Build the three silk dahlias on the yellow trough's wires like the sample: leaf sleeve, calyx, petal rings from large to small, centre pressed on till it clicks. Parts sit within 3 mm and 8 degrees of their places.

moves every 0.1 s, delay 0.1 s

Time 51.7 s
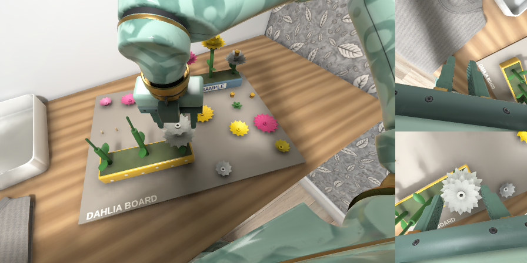C553 R484576307499598517600501500063e551509323 L392551253501600500548499587022e366522191 E476554

R500517499
R500512500
R500506500
hold
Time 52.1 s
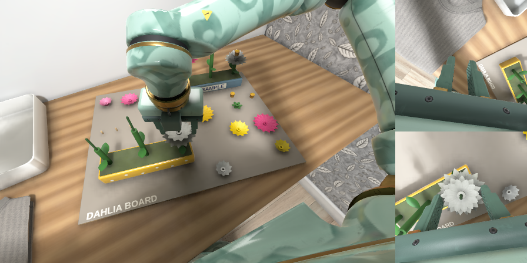C553 R484581307499598517600501500063e550512324 L392551253501600500548499587022e366522191 E476554

hold
hold
R501500500500500500509
hold
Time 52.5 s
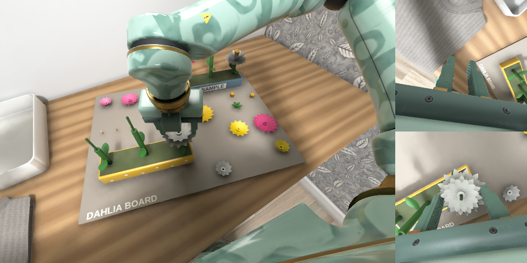C553 R484581307499598517600501500063e550512324 L392551253501600500548499587022e366522191 E476554

hold
hold
R500494499
R501485498
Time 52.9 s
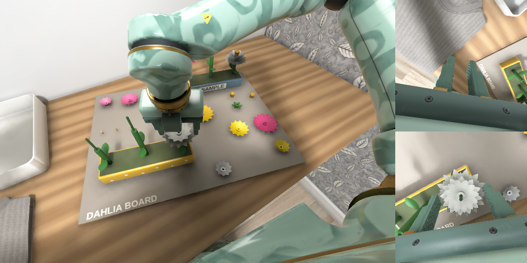C553 R484581307499598517600501500072e550511324 L392551253501600500548499587022e366522191 E476554

R507481494501498500497
R518483486500494500500
R527489482499491500497
R533498481499489499500
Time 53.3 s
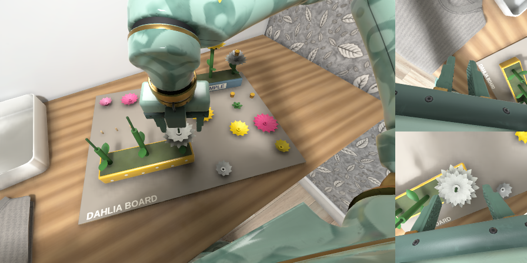C553 R489574303498598518600501506066e557507323 L392551253501600500548499587022e366522191 E476554

R534508483496487499497
R530515486491487498500
R527522489488487496497
R524528492487487495500
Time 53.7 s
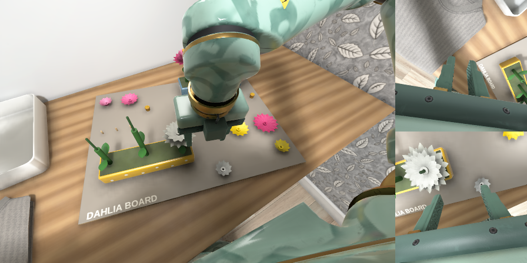C553 R504580296498600506596500527060e570513323 L392551253501600500548499587022e366522191 E476554

R520532493487487495497
R518536494488487495500
R515536495490489496497
R511532497493492497500
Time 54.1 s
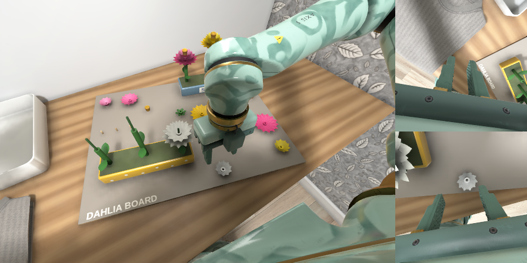C553 R511593294505599490590500543054e575523324 L392551253501600500548499587022e366522191 E476554

R507521498496495497500
R503509499
hold
hold
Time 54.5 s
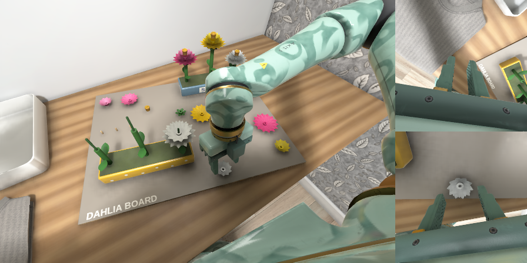C553 R513601294509599485587500549054e575526325 L392551253501600500548499587022e366522191 E476554

R500499500500500500497
hold
hold
R500505499
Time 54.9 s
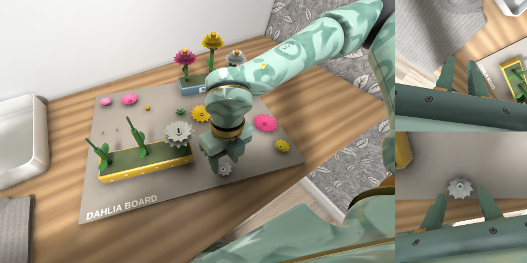C553 R513601294509599485587500549051e575526325 L392551253501600500548499587022e366522191 E476554

R500510499
R500511499
R500508499
R500505500500500501497
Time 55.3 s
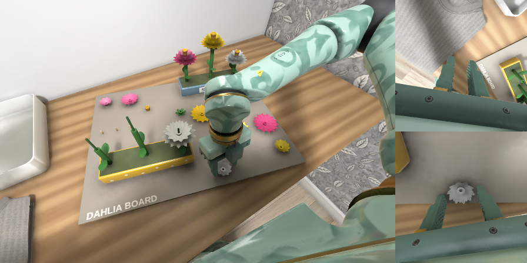C553 R513606294509599485587500549051e574529325 L392551253501600500548499587022e366522191 E476554

R500503500
hold
hold
R500499500500500500497
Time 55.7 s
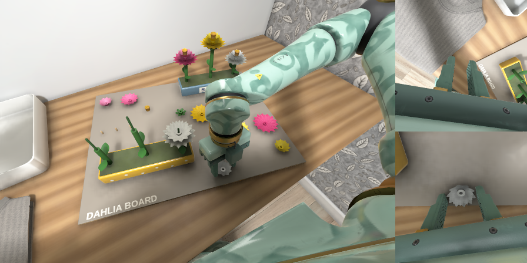C553 R513606294508599485587500549045e574530325 L392551253501600500548499587022e366522191 E476554

hold
R501500500500500500497
hold
R500500499500500500497
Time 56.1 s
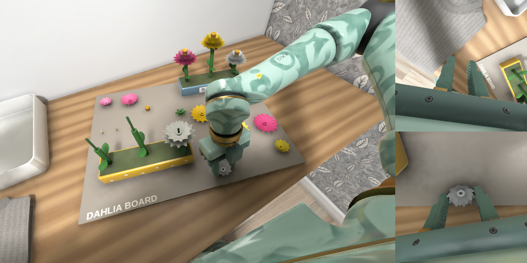C553 R513606294508599485587500549043e574530325 L392551253501600500548499587022e366522191 E476554

hold
R500498499
R499488499
R497475500
R491464501500499500500
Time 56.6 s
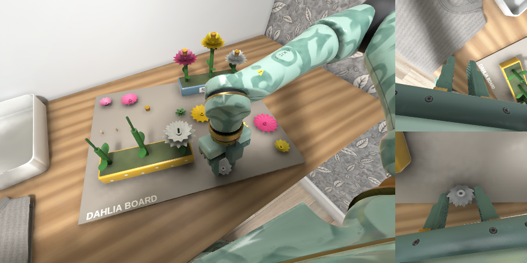C553 R512599294508599485587501549043e574527325 L392551253501600500548499587022e366522191 E476554

R484457501500498500500
R479455503
R477456507500498500500
R474460513500498500500
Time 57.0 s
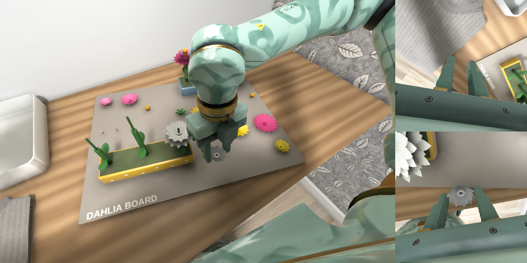C553 R503580296508599486586500552043e569516324 L392551253501600500548499587022e366522191 E476554

R470466518500498500500
R465477521500498500500
R462487522
R469498517500499500500
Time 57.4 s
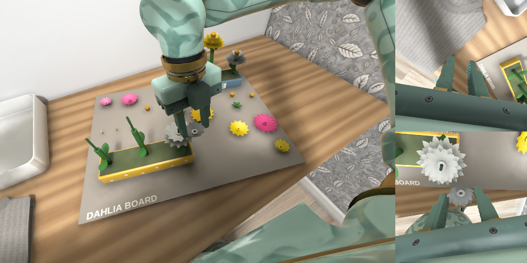C553 R490571304509599485585500553043e557510324 L392551253500600500548499587022e366522191 E476554

R479505510
R489505504
hold
hold
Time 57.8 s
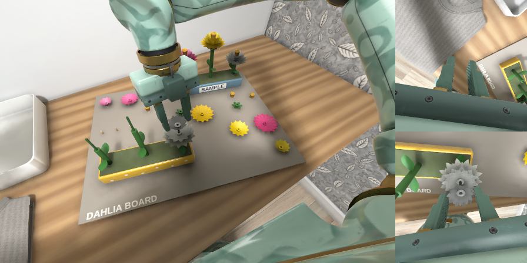C553 R484572307509599485584500554043e551510324 L392551253501600500548499587022e366522191 E476554

hold
R501501501
R501503501501500500500
R500506500
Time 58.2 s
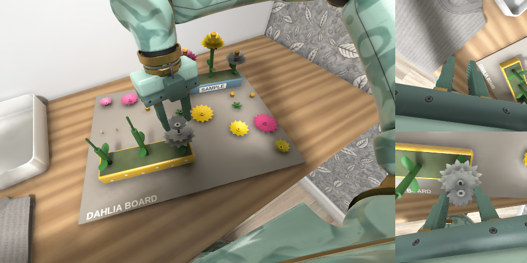C553 R484573307509599486584500554043e551511324 L392551253501600500548499587022e366522191 E476554

R500508499
R500509499
R500510500
R501508500
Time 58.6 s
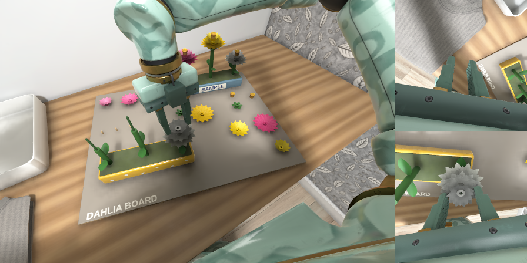C553 R484578307509599486584500554043e550513325 L392551253501600500548499587022e366522191 E476554

R501504500
hold
R500500499
hold
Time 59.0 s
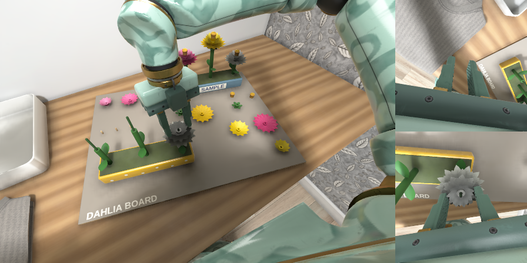C553 R484578307509599486584500554043e551514325 L392551253501600500548499587022e366522191 E476554

hold
R500500500500499500509
hold
hold
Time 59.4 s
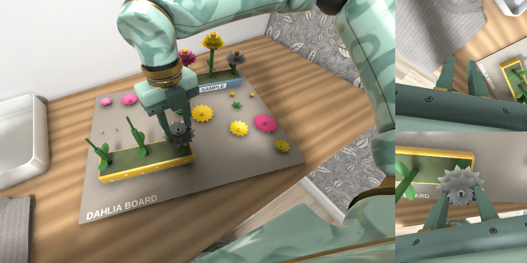C553 R484578307509599486584500555043e550513325 L392551253501600500548499587022e366522191 E476554

hold
hold
hold
R501498499
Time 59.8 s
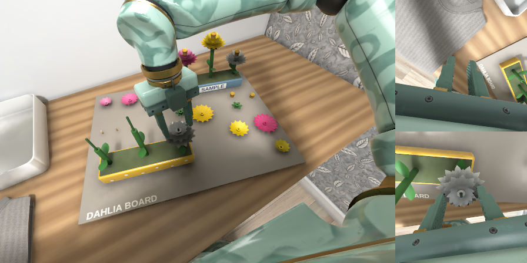C553 R484579307509599486584500555052e550514325 L392551253501600500548499587022e366522191 E476554

R501490500500501500500
R503483503500501500497
R511485513500502500500
R520490524500505500497
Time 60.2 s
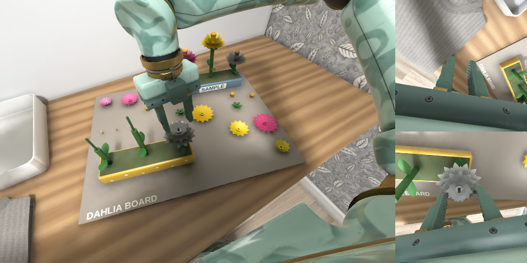C553 R487573311509599486585500552046e554511324 L392551253501600501548499587022e366522191 E476554

R529498532499508500500
R535504536500509500497
R537510537500510500500
R537514537501512500497
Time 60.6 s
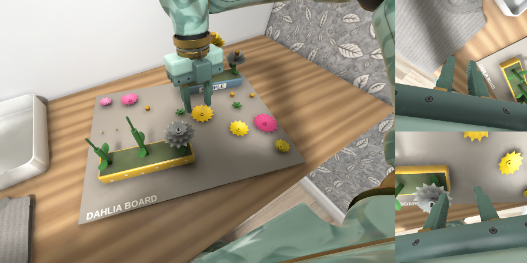C553 R502575327505599484592501539040e568513323 L392551253501600500548499587022e366522191 E476554

R537517535503513500500
R538518534504513500497
R538519533505514501500
R538520533506514501497e528510491
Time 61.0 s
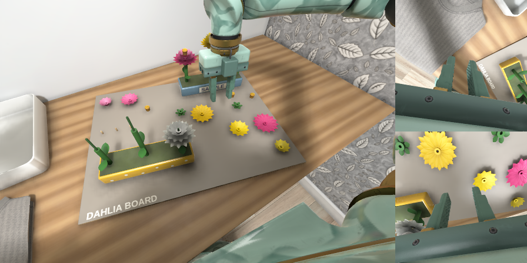C553 R518584342501599489598501519034e583518320 L392551253501600500548499587022e366522191 E476554

R537520533506513500500
R537519534505513500497
R537519534505512500500
R538519533505511500497
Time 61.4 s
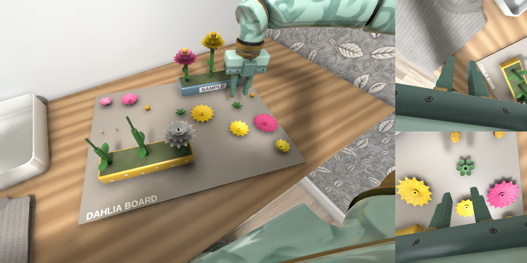C553 R535592357500600496600500501028e592523317 L392551253501600500548499587022e366522191 E476554

R536517533504510500500
R533516532504509500500
R524515524503506500500
R515513514
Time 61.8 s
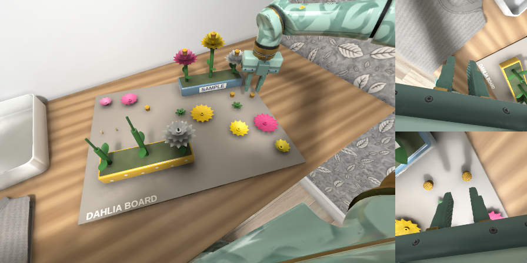C553 R547599368499600500599501490028e595528315 L392551253501600500548499587022e366522191 E476554

R506507506501501499500
R501501501501501499497
R499499499
hold
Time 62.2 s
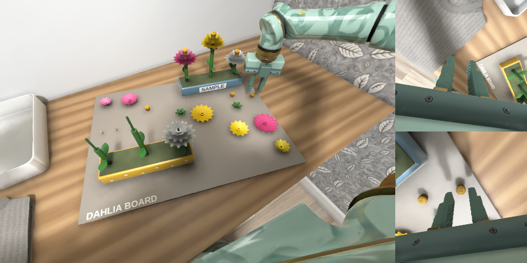C553 R548600369500600501599500489025e595528316 L392551253501600500548499587022e366522191 E476554

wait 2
R500505499
R500510499500499500497
R500511500
R500509500
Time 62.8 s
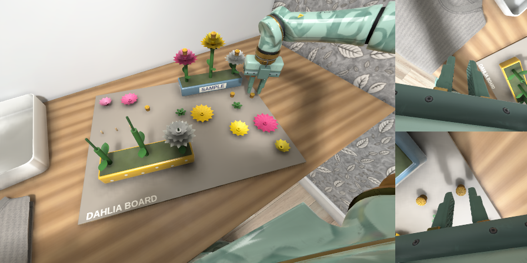C553 R548604369500600501599500490022e595530316 L392551253501600500548499587022e366522191 E476554

R500505499
R500503499
hold
hold
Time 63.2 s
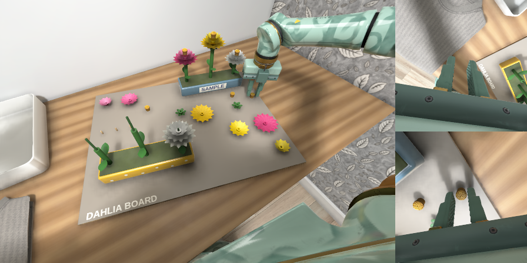C553 R548606369500600501599500490022e595531316 L392551253501600500548499587022e366522191 E476554

R500499500500500500478
hold
hold
hold
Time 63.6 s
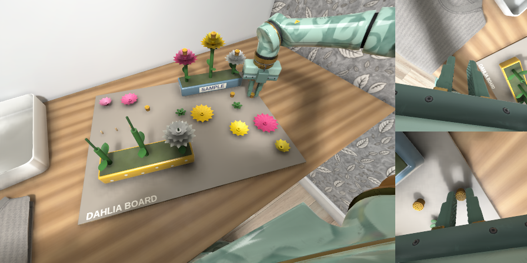C553 R548606369500600501599500490017e595531316 L392551253501600500548499587022e366522191 E476554

R500498499
R498492497
R495485494
R485480485
R475477476
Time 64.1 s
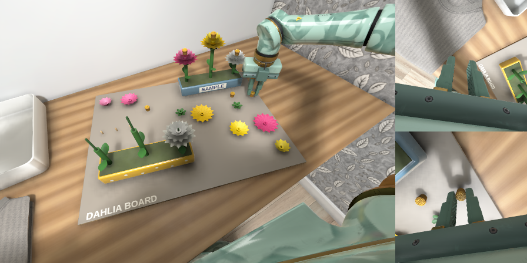C553 R545600366500600501599500489017e595528315 L392551253501600500548499587022e366522191 E476554

R469477470
R466478468e493486502
R465478467
R465478467
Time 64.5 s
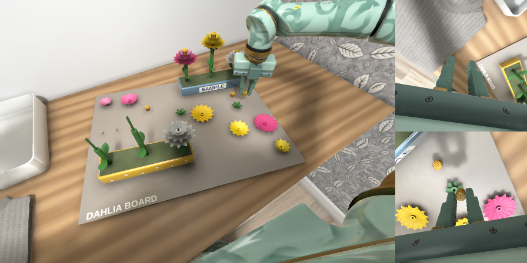C553 R530591353500600501599500489017e593523316 L392551253500600500548499587022e366522191 E476554

R464478467
R464478467
R464479466
R464480466
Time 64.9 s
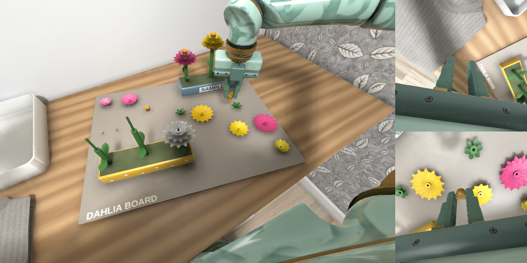C553 R515582339500600501599500489017e585518319 L392551253501600500548499587022e366522191 E476554

R464481466
R465482465
R465484464
R464486463
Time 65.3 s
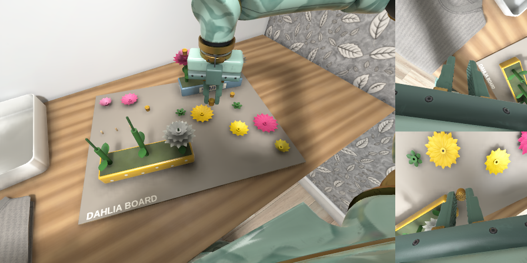C553 R501575325500600501599500489017e572513322 L392551253500600500548499587022e366522191 E476554

R465490464
R467494465
R475500473
R485505483
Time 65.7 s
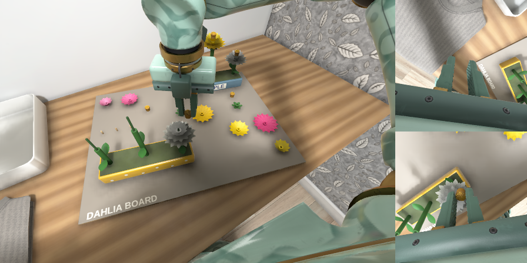C553 R486571310500600501599500490017e557511324 L392551253501600500548499587022e366522191 E476554

R494505492
hold
R500500499
hold
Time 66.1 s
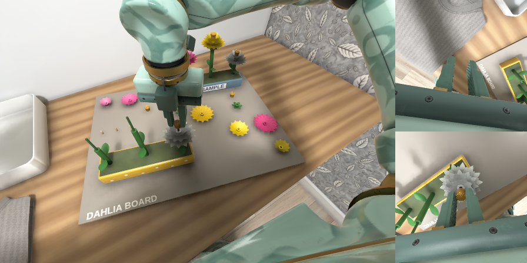C553 R484573307500600500599500490017e554511324 L392551253501600500548499587022e366522191 E476554

R500500500
R500502500
R500503500
R501505499
R501507499
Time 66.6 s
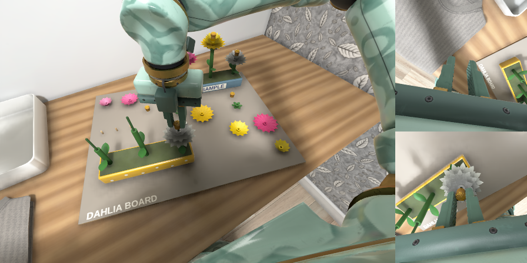C553 R484574307500600500599500490017e554512325 L392551253501600500548499587022e366522191 E476554

R500509500
R500510500
R500510499
R500512500
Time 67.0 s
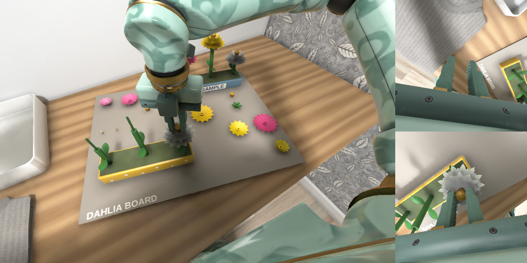C553 R483577307500600501599501489017e554514325 L392551253500600501548499587022e366522191 E476554

R501513500499500500500
R501510500
R500505500
R500502500
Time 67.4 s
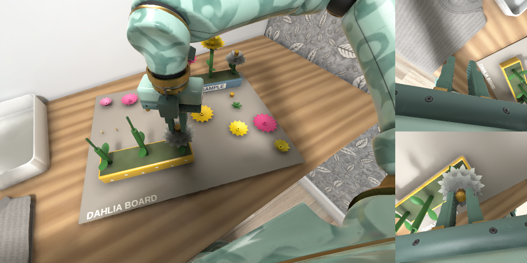C553 R484577307499600500599501489017e554514325 L392552253501600500548499587022e366522191 E476554

R500501500
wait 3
R500499500
R500497500
hold
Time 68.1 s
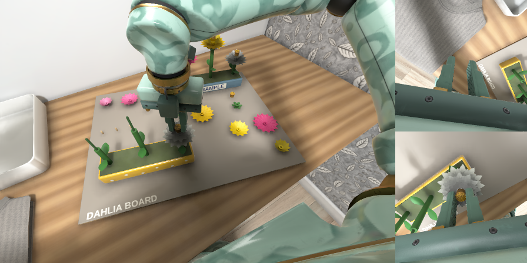C553 R484577307500600500599500489017e554514325 L392551253501600500548499587022e366522191 E476554

hold
hold
R500497500500500500510
R500497500500500500507
hold
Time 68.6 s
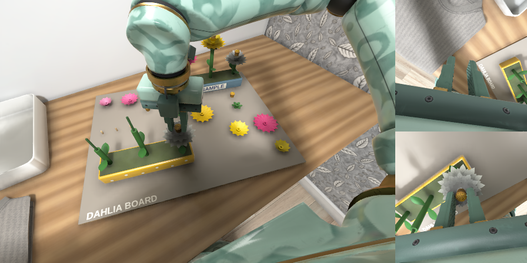C553 R484577307499600500599501489027e554514325 L392551253501600500548499587022e366522191 E476554

hold
R500496499
R500488500500501500500
R500487507500504500519
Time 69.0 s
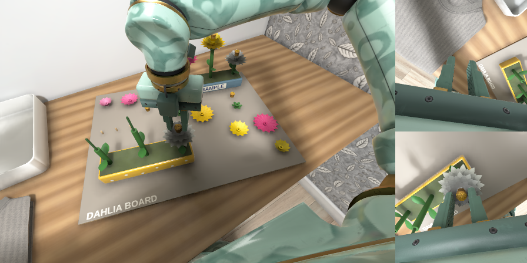C553 R483574307499600500599501489024e554512325 L392551253501600500548499587022e366522191 E476554

R500493519500509500500
R499502530500517500500
R498512539501525500500
R498520540501531500500
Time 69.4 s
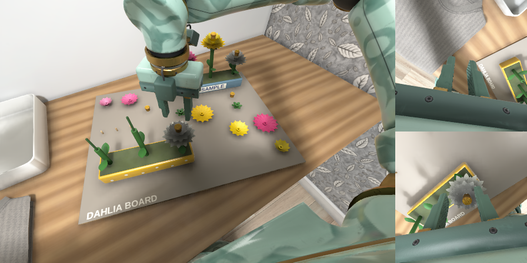C553 R483574317499600500596501470043e556514325 L392551253501600500548499587022e366522191 E476554

R497527535500534500500
R496531531500535500500
R497533530501535500500
R497533531501534500500
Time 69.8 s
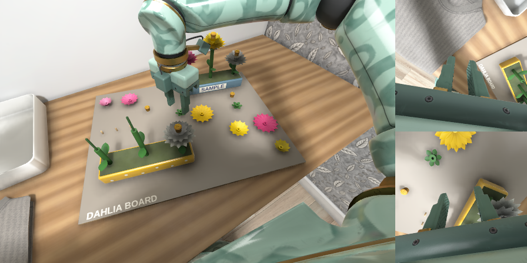C553 R482586332500600499569500428043e554523327 L392551253501600500548499587022e366522191 E476554

R497532533501532500500
R497530530501526500500
R498525522501518501500
R499516513501510501500
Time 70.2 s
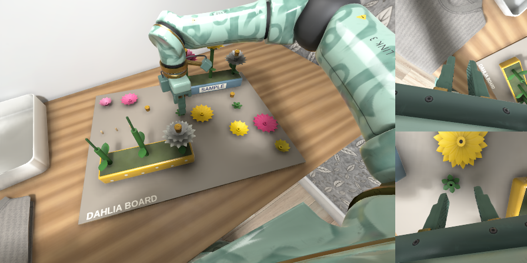C553 R481599345500600500532500405043e550532328 L392551253501600500548499587022e366522191 E476554

R500507505501504500500
hold
hold
hold
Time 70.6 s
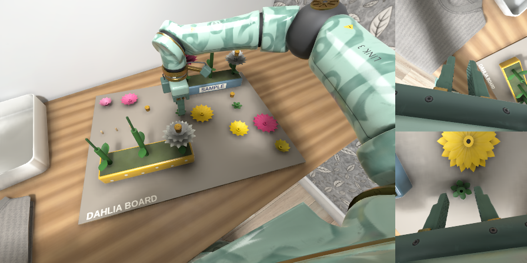C553 R480602348500600500527500404043e550533328 L392551253501600500548499587022e366522191 E476554

R500506500
R499511499500501500497
R500512499
R500509500
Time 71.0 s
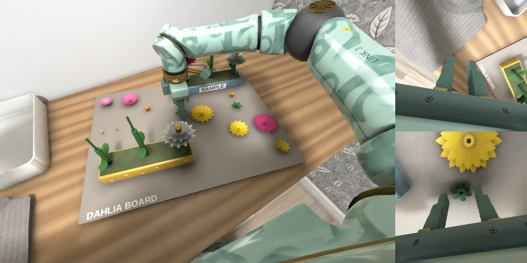C553 R480606348500600500526500403040e549535328 L392551253501600500548499587022e366522191 E476554

R500506500
R500503499
hold
hold
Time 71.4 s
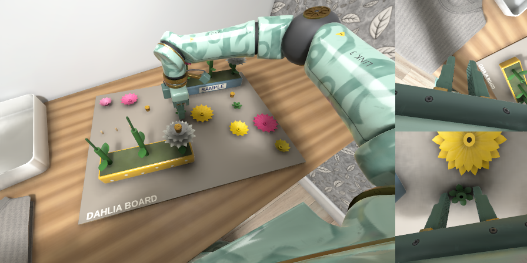C553 R480608348500600500526500403040e549536328 L392551253501600500548499587022e366522191 E476554

R501500500500500500497
hold
R500500499500500500497
R500499499
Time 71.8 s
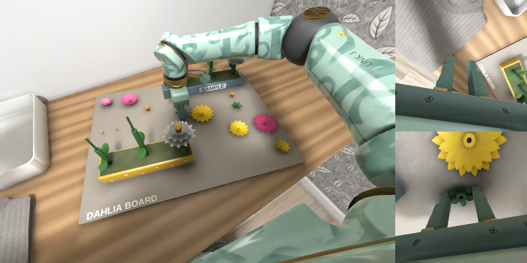C553 R480608348500600500526500403034e549537328 L392551253501600500548499587022e366522191 E476554

R500499499500500501497
hold
R500498500500500500500
R498489498
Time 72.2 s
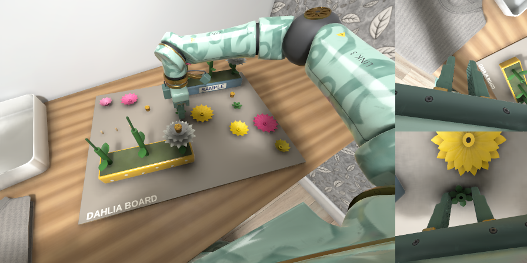C553 R480608348499600500526500403034e549537328 L392551253501600500548499587022e366522191 E476554

R494479493
R486472482
R477468473
R473467467
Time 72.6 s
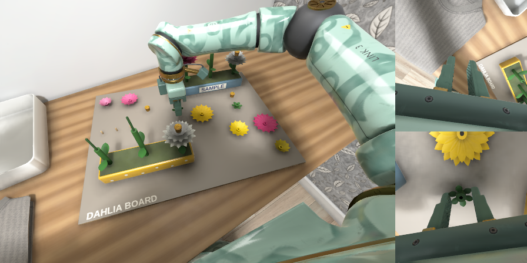C553 R476599342499600500526501403034e546530328 L392551253501600500548499587022e366522191 E476554

R472467465
R472467464
R473468463
R473469463
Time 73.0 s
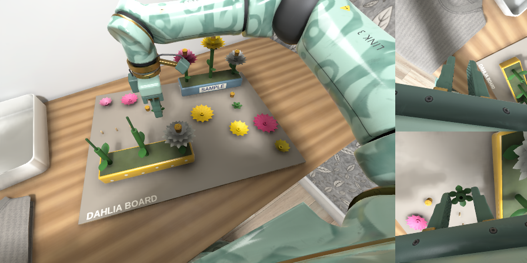C553 R462583325499600500526501403034e535522325 L392551253501600500548499587022e366522191 E476554

R472470463
R471471462
R470474461
R469478460
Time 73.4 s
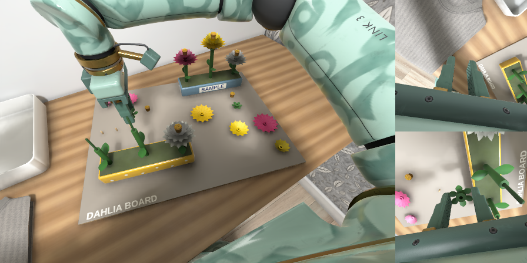C553 R451572311499600500526500403034e522515319 L392551253501600500548499587022e366522191 E476554

R470483461
R476493469
R483501479
R491503490
